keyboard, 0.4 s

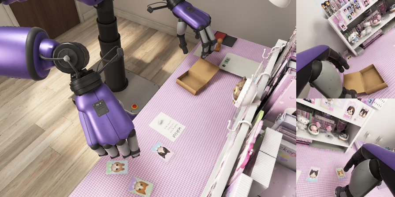R -69 651 350, 15 99 5, 47 -3 -88, 43, tips 26 31 218, 27 125 219, 11 76 130, -17 70 116, -37 68 105. L 241 663 876, 21 96 -20, -73 29 62, 87, tips 27 -24 218, 42 -137 219, 11 -138 219, -17 -70 116, -37 -68 105. Camera 816, 0 76 64, 100 0 0

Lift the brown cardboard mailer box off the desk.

R> a27 f25 s9 i1 e9 l3 x10 thumb 0 5 0 index 0 -3 0 ring 0 0 -1 little -1 1 -1 L> a34 f22 s6 k3 e2 l4 x6 thumb 0 -4 0 index 0 1 0 middle 0 2 0 ring 0 -1 -2 little 0 0 -2
